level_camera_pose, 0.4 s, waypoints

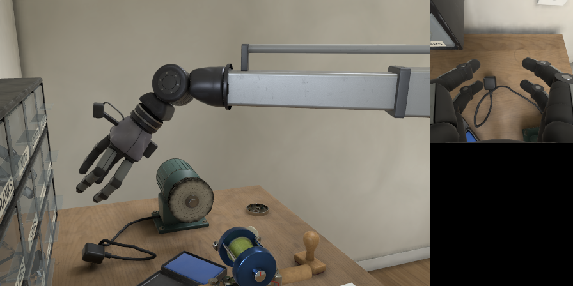R -237 258 692, -66 74 -8, -26 -13 96, 58, tips 18 -37 147, 18 37 146, -18 37 146, -18 -37 146. Camera 431, 0 25 97, 100 0 0
R441564423434574492474487596058t500500500i500500500m500500500r500500500

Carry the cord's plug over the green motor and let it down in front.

R441587423434575492474487596058
